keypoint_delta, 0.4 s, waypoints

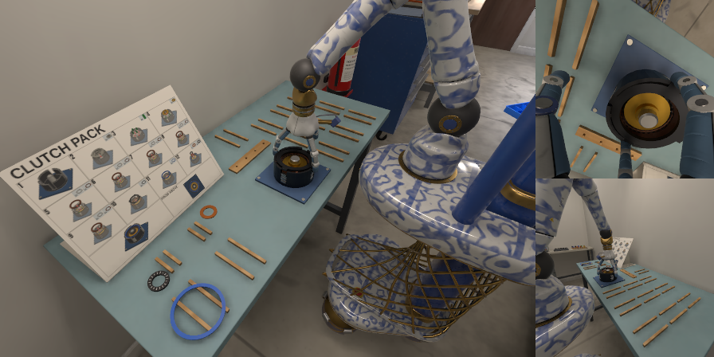R 103 535 676, 5 100 7, -58 9 -81, 142, tips 0 -88 143, 69 37 146, -68 41 146. Base. Camera 604, 0 69 72, 100 0 0

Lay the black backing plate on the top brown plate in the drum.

R500499501499501499500501499t500497499i503502500m498502501 B500500500
